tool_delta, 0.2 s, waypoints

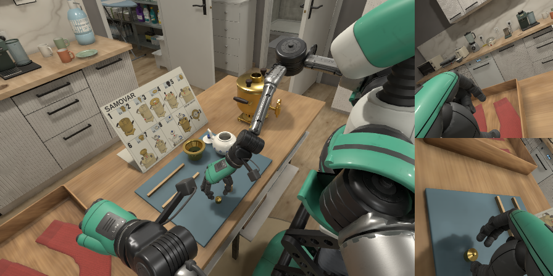R -5 640 460, 1 100 0, -99 1 -16, 30, tips 15 24 124, 24 70 125, 6 69 125, -10 40 66, -22 39 59. L -218 419 241, -34 86 37, 83 46 -31, 32, tips 16 -14 124, 15 -79 126, 6 -44 74, -10 -40 66, -21 -39 60. Base. Camera 699, -4 65 76, 100 6 0

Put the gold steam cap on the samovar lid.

R500500510499500500496t500504500i499497499m500497499r500500500l500500500 L499500500500500501499t500500500i501500499m500500500r500500499l500501500 B500500501
